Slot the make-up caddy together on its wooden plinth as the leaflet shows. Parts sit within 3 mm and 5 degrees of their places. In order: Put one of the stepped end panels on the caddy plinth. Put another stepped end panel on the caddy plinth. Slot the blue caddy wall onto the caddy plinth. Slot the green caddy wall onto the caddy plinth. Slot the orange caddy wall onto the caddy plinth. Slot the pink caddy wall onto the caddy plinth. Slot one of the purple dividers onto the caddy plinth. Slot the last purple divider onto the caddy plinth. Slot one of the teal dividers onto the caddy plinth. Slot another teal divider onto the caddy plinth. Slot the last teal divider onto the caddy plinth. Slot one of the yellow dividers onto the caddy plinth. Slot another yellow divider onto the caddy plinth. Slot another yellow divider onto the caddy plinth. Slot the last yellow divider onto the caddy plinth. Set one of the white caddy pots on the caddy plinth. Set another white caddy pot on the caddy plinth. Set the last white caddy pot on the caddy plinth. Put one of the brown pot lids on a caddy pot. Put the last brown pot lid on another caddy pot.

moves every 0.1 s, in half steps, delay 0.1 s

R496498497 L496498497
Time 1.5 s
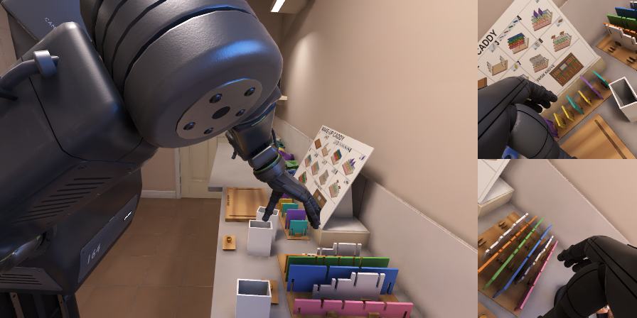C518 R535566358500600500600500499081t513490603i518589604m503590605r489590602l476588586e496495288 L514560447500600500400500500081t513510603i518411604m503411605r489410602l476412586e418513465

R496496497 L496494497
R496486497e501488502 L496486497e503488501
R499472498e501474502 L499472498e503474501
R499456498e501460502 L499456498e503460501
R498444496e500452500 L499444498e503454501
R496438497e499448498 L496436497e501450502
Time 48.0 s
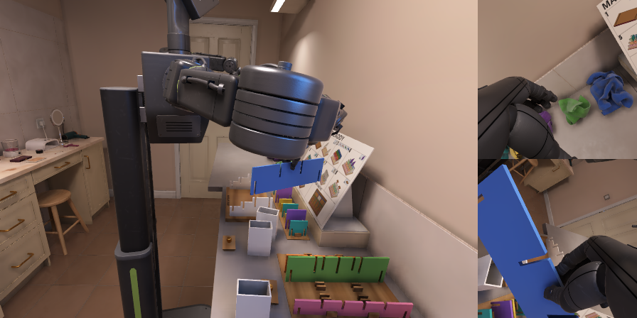C518 R543554411520594528432493573000t513534604i517546605m505544605r492536547l482535543e515507317 L516520555500600500403500476081t513510603i518411604m503411605r489410602l476412586e419473549

R465510614500454500500
R470516616502454499500
R475520617503454501500
R482524619503454501500e586528632
R488528620502454499500
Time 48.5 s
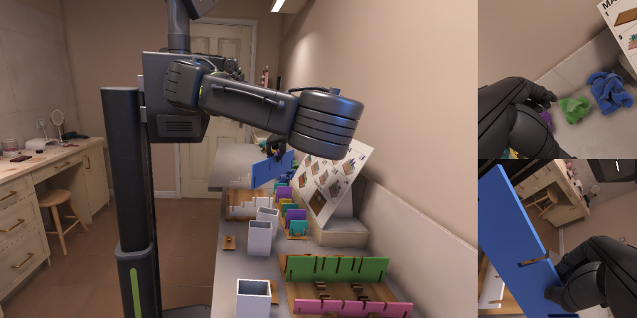C518 R537558438508594534410492542000t513534604i518546605m505544605r491536547l482535543e541514344 L516520555500600500403500476081t513510603i518411604m503411605r489410602l476412586e418472549

R491534623502454499500e564518651
R496538623502454499500e549522662
R499544622502454499500e532524664
R499550617500456500500e517520664
R503556605501462497500t499529484e507504651
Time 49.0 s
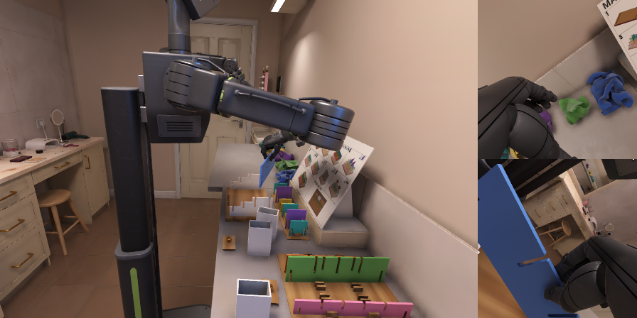C518 R536565462496594535401492512000t513534604i518546605m505544605r491536547l482535543e550518371 L516520555500600500403500476081t513510603i518411604m503411605r489410602l476412586e418472549

R503558587501468497500e495504632
R505550557501478497500e489508591
R502540532502488499500e489514556
R501524513e492512526
R501512502
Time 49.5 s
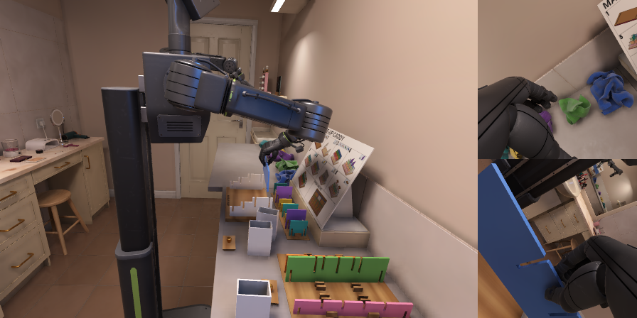C518 R536577478490594533401492493000t512533604i518545605m505544605r491536547l482535543e550520397 L516520555500600500403500476081t513510603i518411604m503411605r489410602l476412586e418472549

hold
hold
hold
hold
hold
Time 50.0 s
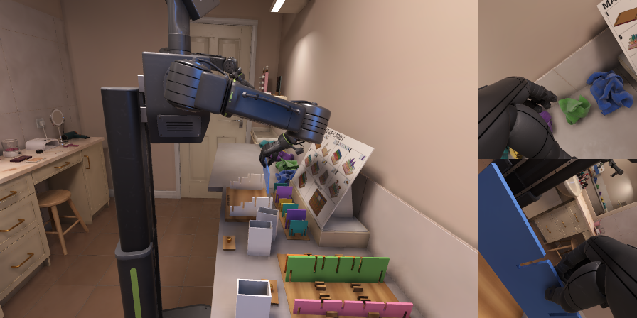C518 R536578478490594534401492493000t512533604i518545605m505544605r491536547l482535543e549521398 L516520555500600500403500476081t513510603i518411604m503411605r489410602l476412586e418472549

R499498494
hold
R499496494
hold
hold
R496498497
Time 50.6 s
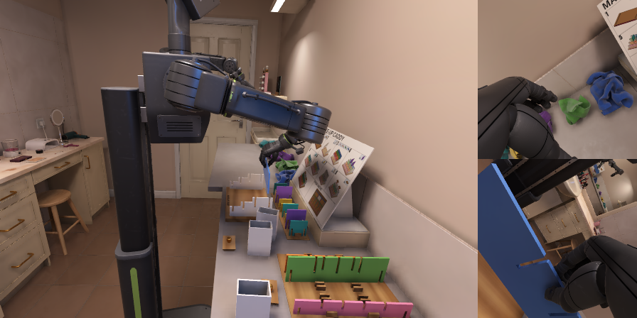C518 R536577478490594534401492493000t512533604i518545605m505544605r491536547l482535543e549521397 L516520555500600500403500476081t513510603i518411604m503411605r489410602l476412586e418472549

hold
R498500496500498500500
R498506496500494500500
R498514496503490501500e497500517
R498518496504488503500e497500521
R498518496504488503500e497500521
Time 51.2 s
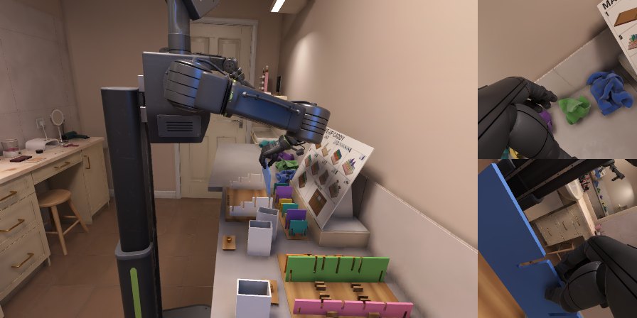C518 R536579478488593534401492488000t512533604i518545605m505544605r491536547l482535543e549521399 L516520555500600500403500476081t513510603i518411604m503411605r489410602l476412586e418472549

hold
R498504496
R498500496
hold
hold
R499506498
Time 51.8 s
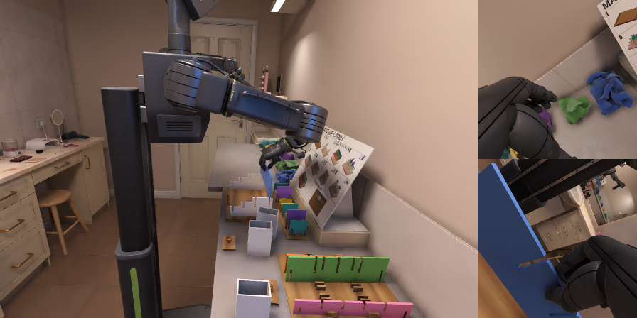C518 R536581478486593534402491485000t512533604i518545605m505544605r491536547l482535543e549521400 L516520555500600500403500476081t513510603i518411604m503411605r489410602l476412586e418472549

R501512497
R499518498
R498516496
R498510496
hold
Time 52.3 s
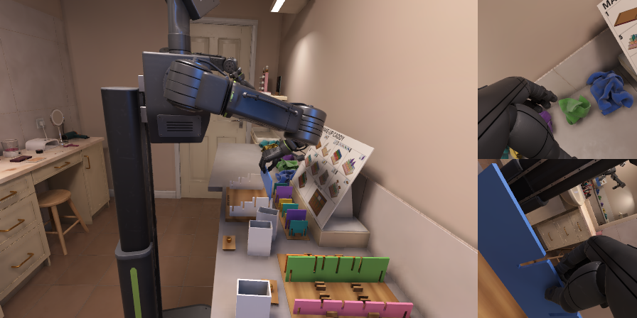C518 R536584478486593534402491485000t511533604i518545605m505544605r491536547l482535543e548523401 L516520555500600500403500476081t513510603i518411604m503411605r489410602l476412586e418472549

hold
Rt499529485i498485493
hold
Rt499529484i498487494
R499504498i496490496
R499508498
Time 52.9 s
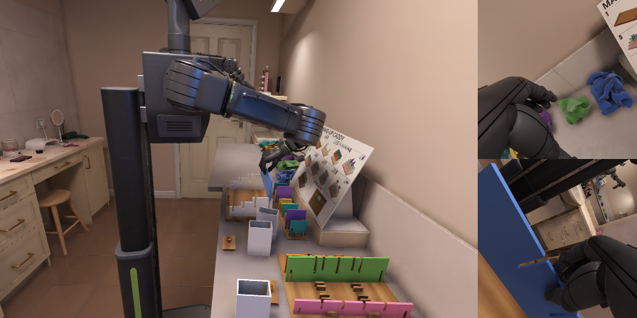C518 R536584478486593534402491485000t511533604i522545605m505544605r491536547l482535543e548523401 L516520555500600500403500476081t513510603i518411604m503411605r489410602l476412586e418472549

R499512498
R496514497i497486494
R496516497t501528485i497485493
R499516498
R499516498i496488494
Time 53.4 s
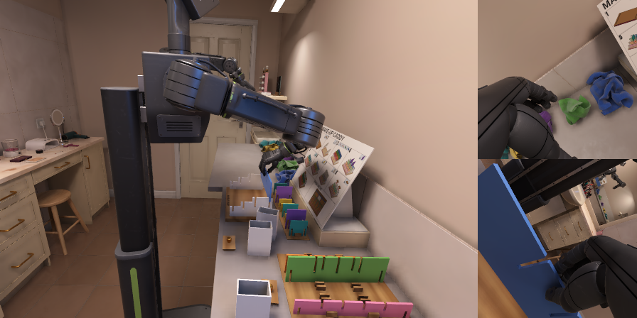C518 R536586478486593534402491485000t511533604i521545605m505544605r491536547l482535543e547524401 L516520555500600500403500476081t513510603i518411604m503411605r489410602l476412586e418472549

R499516498
R498516496
R497516495
R499516494
R499516494t501529485i496487494
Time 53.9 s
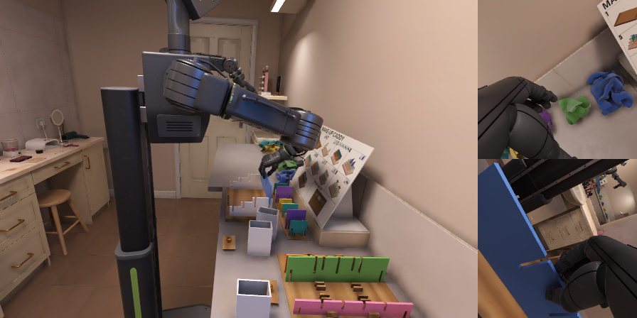C518 R536589478486593534402491485000t511533604i521546605m505544605r491536547l482535543e547526402 L516520555500600500403500476081t513510603i518411604m503411605r489410602l476412586e418472549

R499516494
R498516496
R498516496i497485493e497502508
R498516496
R499516498
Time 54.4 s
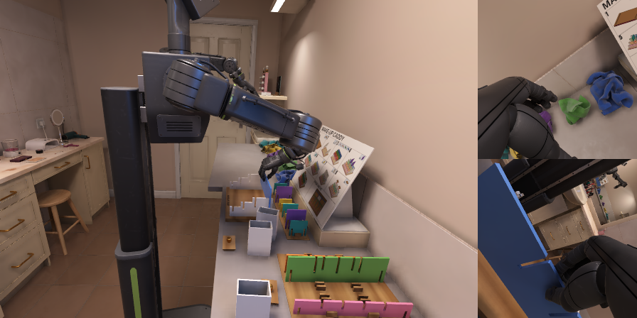C518 R536593477486593534402491485000t511533604i520546605m505544605r491536547l482535543e546528402 L516520555500600500403500476081t513510603i518411604m503411605r489410602l476412586e418472549

R499498498t502529484i496487494
hold
hold
hold
hold
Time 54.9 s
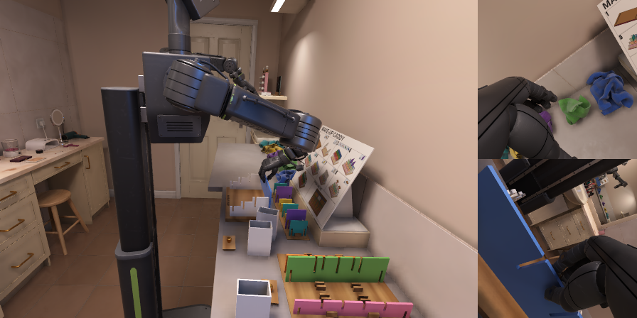C518 R536593477486593534402491485000t512533604i522546605m505544605r491536547l482535543e546528402 L516520555500600500403500476081t513510603i518411604m503411605r489410602l476412586e418473549

hold
hold
R497500499497500499500
R498504501494502501500
R498508501
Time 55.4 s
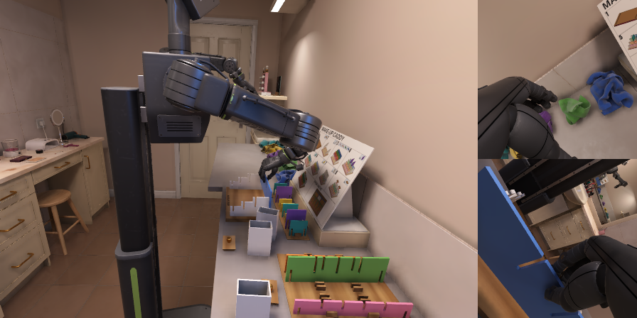C518 R536593477486593534402491485000t512533604i522545605m505544605r491536547l482535543e546527402 L516520555500600500403500476081t513510603i518411604m503411605r489410602l476412586e418472549

R497510499496500500500t502529484i495486493
R497512499496500500500
R498512496
R498514496
R499514494
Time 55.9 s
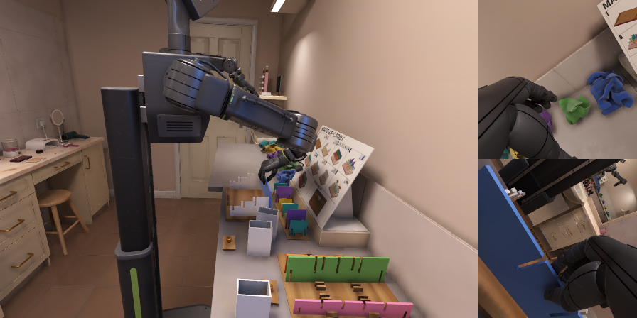C518 R536595478486594531401490486000t512533604i524545605m505544605r491536547l482535543e545529405 L516520555500600500403500476081t513510603i518411604m503411605r489410602l476412586e418472549

R499516494
R498514496499498498500
R498498496500500500500t503530484
R498490496
R500490496500500500500
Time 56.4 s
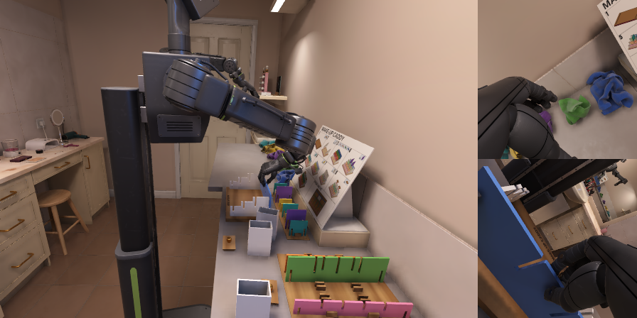C518 R536597478486594531401490487000t512533604i524545605m505544605r491536547l482535543e544530405 L516520555500600500403500476081t513510603i518411604m503411605r489410602l476412586e418472549

Rt503530484i492485493m499485491
R497496499
hold
hold
R498498496499498498500t503530484i492484491
R499498498496498497500
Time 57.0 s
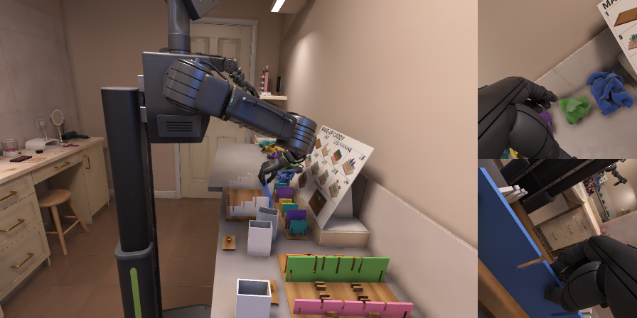C518 R536597478486594530401490487000t513533604i524545605m505544605r491536547l482535543e544530405 L516520555500600500403500476081t513510603i518411604m503411605r489410602l476412586e418472549

R497500499
R498504501
R497508499497500499500
R499510498
R498512496
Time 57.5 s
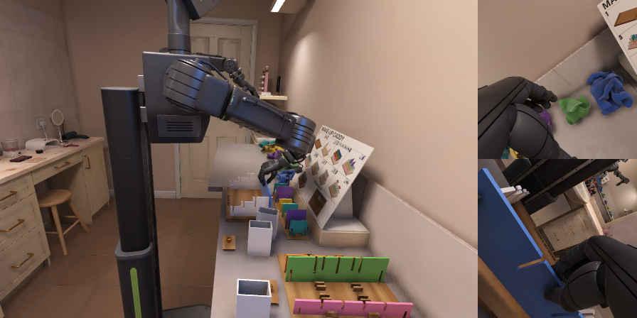C518 R536598478487595529401491486000t512533604i521545605m505544605r491536547l482535543e544530407 L516520555500600500403500476081t513510603i518411604m503411605r489410602l476412586e418472549

R497514495
R496514497t505530484i495483491
R497514499
R497514499
R497512495
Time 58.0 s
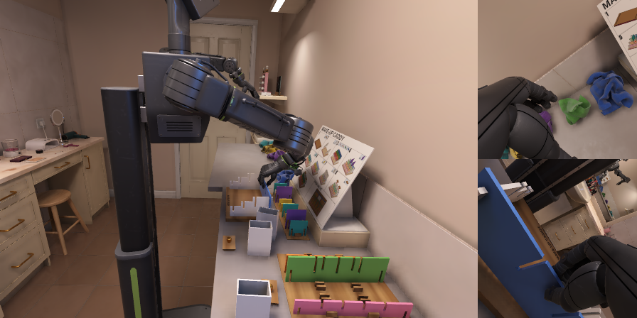C518 R536601478487595528401491486000t512533604i519545605m505544605r491536547l482535543e543532408 L516520555500600500403500476081t513510603i518411604m503411605r489410602l476412586e418472549

R497508495
hold
hold
hold
Rt502516494i498491496m500492496
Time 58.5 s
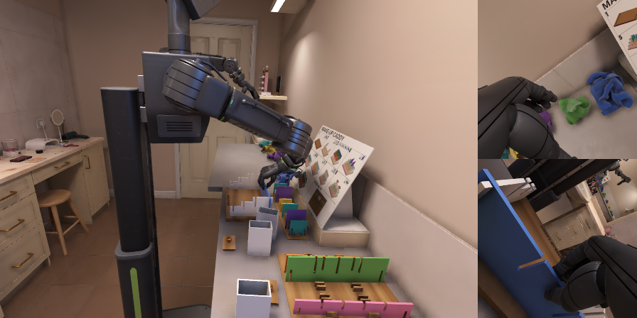C518 R536602478487595528401491486000t512533604i519545605m505544605r491536547l482535543e542532408 L516520555500600500403500476081t513510603i518411604m503411605r489410602l476412586e418472549

R497498499t499500500i500499500m500499500
Rt500499500i500501500m500501500
R499500498t500499500i500502500m499502500
R499500498t500499499i500502499m500502499
R499496498t500498500i500503500m500503500
R498482496t500495500i500505500m500506500r500498502l500500501
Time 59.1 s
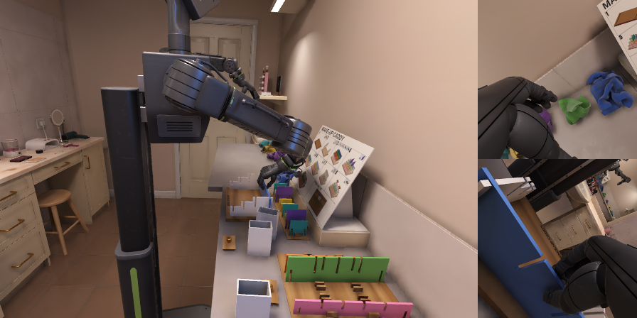C518 R536602478487595528401491486006t512530604i519548605m505547605r491536547l482535543e542532408 L516520555500600500403500476081t513510603i518411604m503411605r489410602l476412586e418472549

R499464494500502500500t500497500m500505500r500499502l500498504
R505452478500508500500i501502500r500498505l500499503e524470462
R514448458500518500500t501500500r500500504e533464434
R522456430498530501500r500500502l501500501e534464398
R530466409498538501500r500500502l501500501
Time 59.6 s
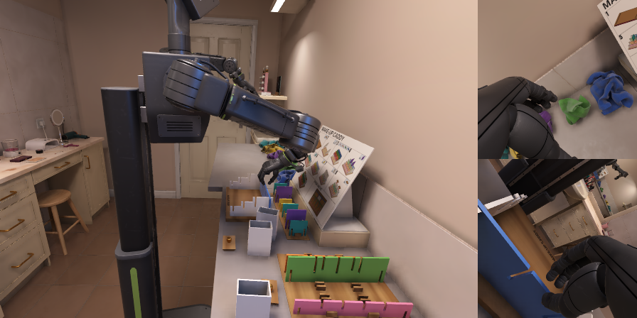C518 R538595474489595528401491492013t512527604i520552605m505552605r491534552l481534546e546528402 L516520555500600500403500476081t513510603i518411604m503411605r489410602l476412586e418472549

R536476397496544502500l500500501
R536482393496546502500r500500502l500500501
R536486393496548502500r500500502l500500501e496480374
R536490393496548502500l501500501e487478378
R537494395496548502500l500500501e479478384
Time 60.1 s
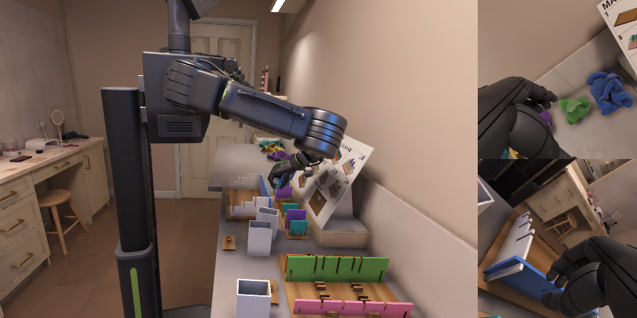C518 R547590450500596528405491529013t513527604i520552605m505552605r491534555l482533548e549522369 L516520555500600500403500476081t513510603i518411604m503411605r489410602l476412586e418472549

R538498392496546502500l500500501e470484388
R538500392496546502500e464484393
R538500392496546502500l501500501e461482401
R539502394496548502500e454484407
R539502394496548502500e450484413
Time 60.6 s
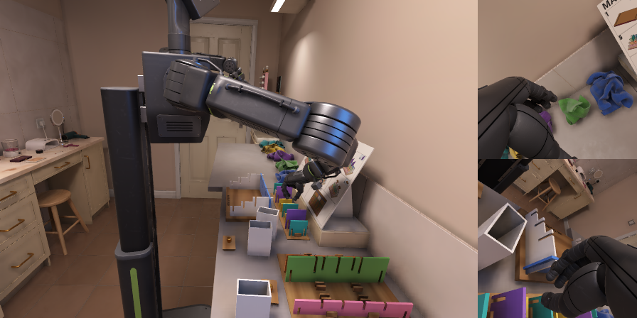C518 R556590428508597524421491560013t513527604i520552605m505552605r491534555l482533550e541518346 L516520555500600500403500476081t513510603i518411604m503411605r489410602l476412586e418473549

R539504394496548502500e450484422
R539506394497546504500l500499500
R539508394497546504500
R540508395499548503500
R540510395498548501500
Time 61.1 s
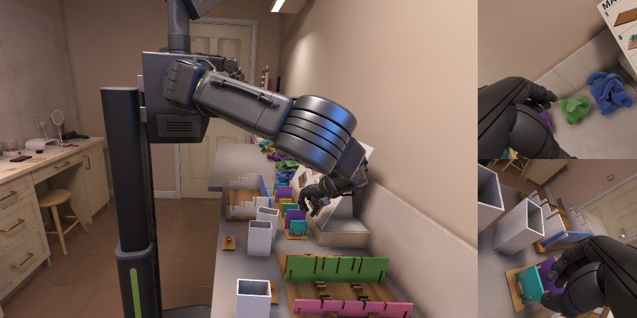C518 R565591405513597519447491584013t513527604i520552605m505552605r491534555l482533550e530516331 L516520555500600500403500476081t513510603i518411604m503411605r489410602l476412586e418473549

R539512394496548502500
R541514393497548504500e458488462
R540518395497546504500e467490471
R538522403499544503500
R533524414498538501500
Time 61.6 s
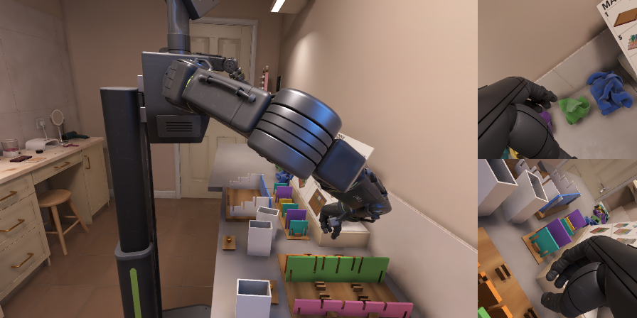C518 R573594385516598513476491597013t513527604i520552605m505552605r491534555l482532550e523514324 L516520555500600500403500476081t513510603i518411604m503411605r489410602l476412586e418473549

R525526435498530501500
R515526456498520501500
R507518477
hold
hold
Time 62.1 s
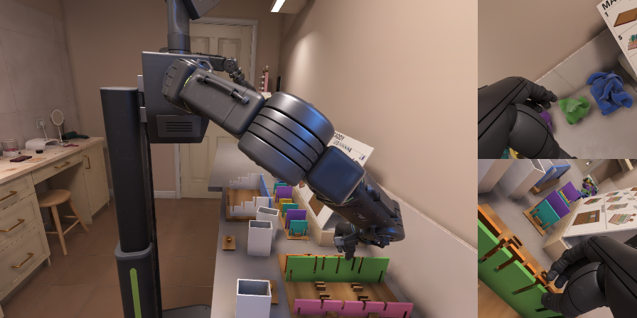C518 R578600373517598509494492599013t513527604i520552605m505552605r491534555l482532550e520516322 L516520554500600500403500476081t513510603i518411604m503411605r489410602l476412586e418473549

hold
hold
hold
R496500502
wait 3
R496512500500502500500
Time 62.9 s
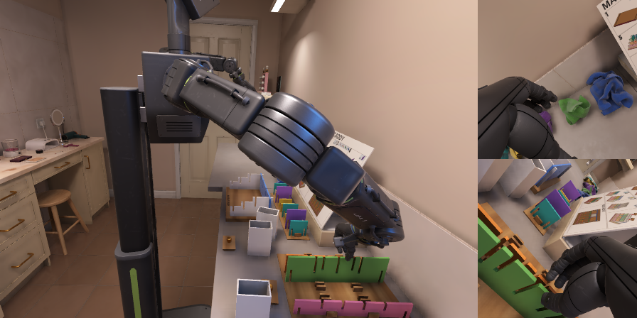C518 R578600374517598509493492599013t513527604i520552605m505552605r491534555l482532550e520516322 L516520555500600500403500476081t513510603i518411604m503411605r489410602l476412586e418473549

R495524498
R495534498
R496532500t500502500i500499500m500497500
R497524499t500505500i500496500m500495500
R497514499m500495500
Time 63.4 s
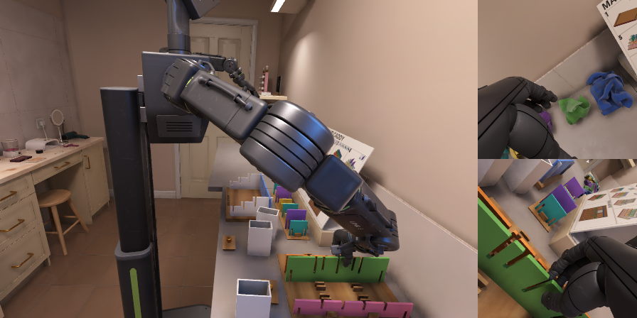C518 R577605374517598509494492600011t513528604i520551605m505551605r491534555l482532550e520518323 L516520555500600500403500476081t513510603i518411604m503411605r489410602l476412586e418473549

Rt500504500i500496500m500495500
Rt500504500i500496500m500495500
Rt500499500i500496500m500499500
Ri500495500
Rt501509497i499498499m500495498
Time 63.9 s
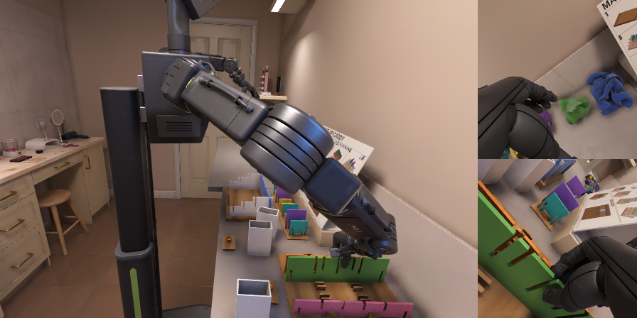C518 R577606374517598509494492600003t513530605i520546605m505546606r491534555l482532550e521519323 L516520555500600500403500476081t513510603i518411604m503411605r489410602l476412586e418473549

R498496501t502523491i498493497m499489495r500500498l500501498
R498484501t504533483i497488493m499485491l501500498
R497466499t505533482i496486493m499484490r500500498l501501498
R497444499i495485492m499483489r500500498l501501498
R497428499r500500498
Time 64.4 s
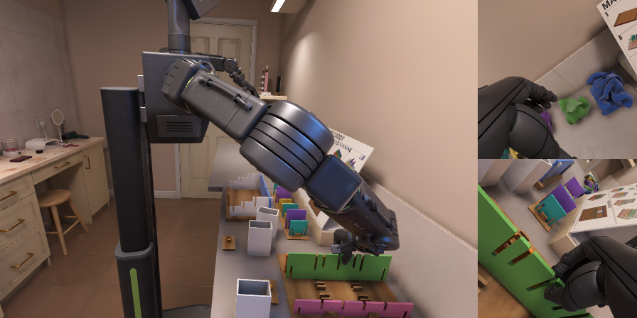C518 R577603373517598509494492600000t512534604i517546605m504545605r491534553l482533547e520518323 L516520555500600500403500476081t513510603i518411604m503411605r489410602l476412586e418473549

R496414500t504530483i499483492m499483490r500500498l500500498e481456478
R495406503t503531482i494485493r500500498l500500498
R490394507502496499500
R483384515500492500500r500500498l500500498
R468380526500486500500i493488494m498482489r500501498
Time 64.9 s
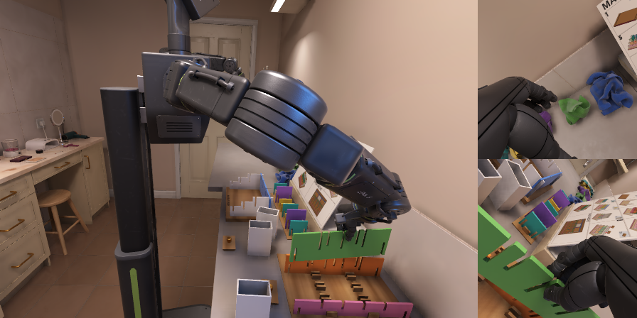C518 R576584374517598509493492599000t512533604i524543604m506545606r492534550l482534545e515510318 L516520555500600500403500476081t513510603i518411604m503411605r489410602l476412586e418473549

R454382539500480500500
R439392553501472502500
R429406566501464502500t506532482m498482488r500501498l500501499
R421424577501458502500
R416440585500456500500t507531482i492487493
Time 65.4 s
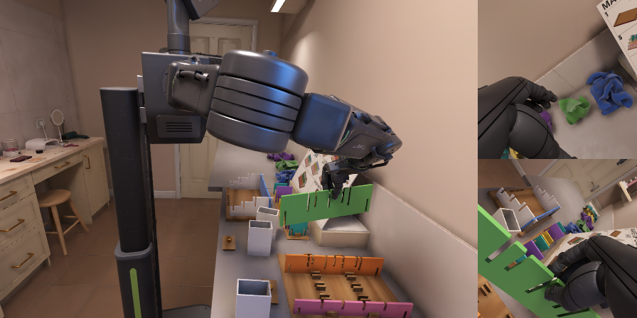C518 R564560386515598512472492596000t512533604i524543604m506545606r492536547l482535543e510504314 L516520554500600500403500476081t513510603i518411604m503411605r489410602l476412586e419473549

R413456592500454500500
R412468596501452502500e549492524
R416480599501452502500
R421488601501452502500
R427496604501452502500t507532482i492486492r500501500
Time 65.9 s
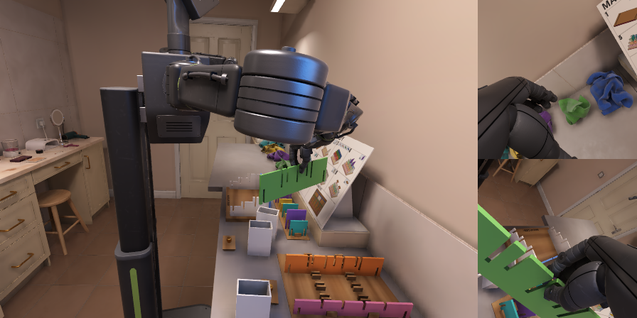C518 R548553404511598516445493583000t512533604i524543604m506545606r492536547l482535543e516503318 L516520555500600500403500476081t513510603i518411604m503411605r489410602l476412586e419473549

R431504607501450502500
R438510608503452501500
R441514611503452501500e596508606
R448518615503452501500
R454524619500452500500
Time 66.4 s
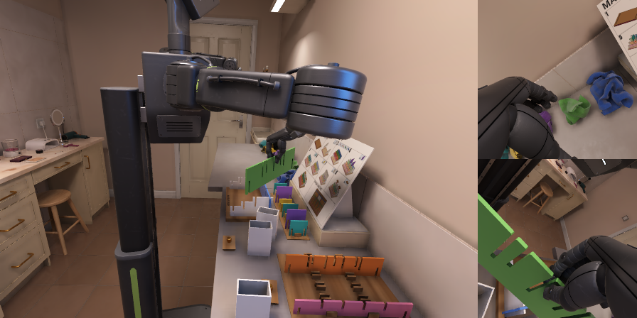C518 R533555430503598519417492556000t513533604i521545605m506544605r492536547l482535543e539505339 L516520555500600500403500476081t513510603i518411604m503411605r489410602l476412586e418473549

R459528621500452500500
R464534623502452499500e562530656
R470538624503452501500e547530661
R472542625503454501500m498484490e530534669
R475546626502454499500e513538670
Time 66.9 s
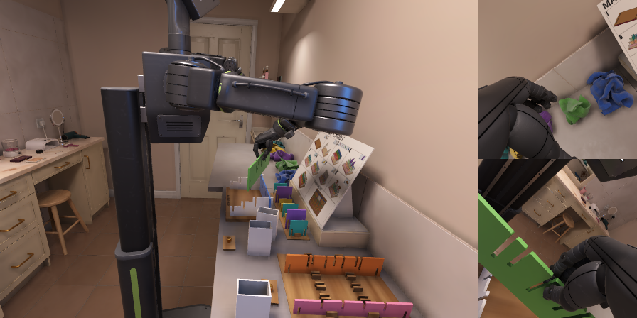C518 R526563456496598518403492523000t513533604i521545605m506544605r492536547l482535543e552510372 L516520555500600500403500476081t513510603i518411604m503411605r489410602l476412586e418472549

R478552623502456499500e496540667
R483556610502460499500e482540652
R486556593502466499500e474528634
R489548567502476499500e476514600
R493538541502486499500e481506568
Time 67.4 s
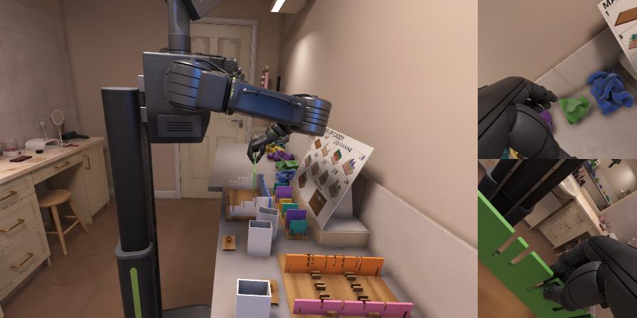C518 R523574479491598516400492496000t513533604i521545605m505544605r492536547l482535543e549517403 L516520555500600500403500476081t513510603i518411604m503411605r489410602l476412586e418472549

R497524517
R497510504502498499500
hold
R499500498i495483491
hold
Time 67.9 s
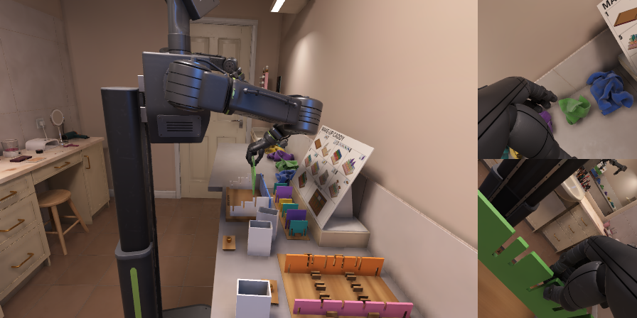C518 R523578481491598517401492493000t513533604i521545605m505544605r492536547l482535543e548518407 L516520555500600500403500476081t513510603i518411604m503411605r489410602l476412586e418472549

hold
R497502499499498498500
R498506496496496497500
R498512496492492497500
R498516496489490496500
